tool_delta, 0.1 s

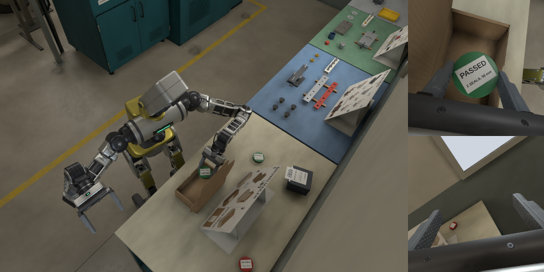R -281 1020 346, 64 24 -73, -76 28 -58, 110. L 85 1298 691, -39 78 -49, -78 0 62, 66. Base. Camera 1444, 5 82 57, 100 -6 0

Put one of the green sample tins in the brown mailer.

R500500500500500500500 L527502543499501501486 B500500500
